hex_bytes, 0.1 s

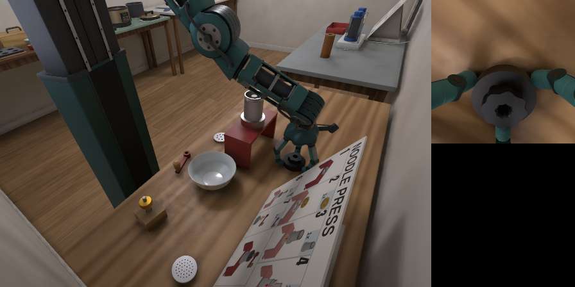R 228 509 520, 0 100 0, -46 0 -89, 66, tips 0 -41 152, 37 21 152, -36 21 153. Base. Camera 526, -3 64 77, 100 5 0

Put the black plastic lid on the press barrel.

800800800800800800ADB80082D7F37CB7DF7ED8357DF7F3800800800
